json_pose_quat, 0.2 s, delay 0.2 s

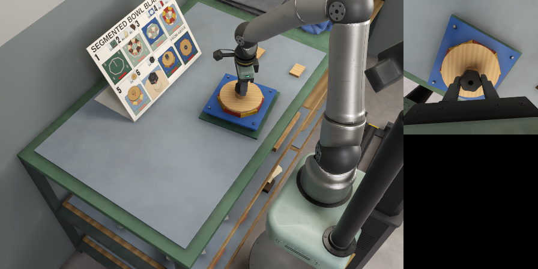R 422 -164 116, 1 0 -100, 63 -78 0, 43. Camera -18 739 1162, 34 -50 -80, -84 -55 -1
{"arm": {"position": [0.422, -0.164, 0.116], "rotation": [0.000, 0.943, 0.333, 0.003], "gripper": 0.043}}

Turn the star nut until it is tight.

{"arm": {"position": [0.422, -0.163, 0.116], "rotation": [-0.005, 0.987, 0.162, 0.002], "gripper": 0.037}}
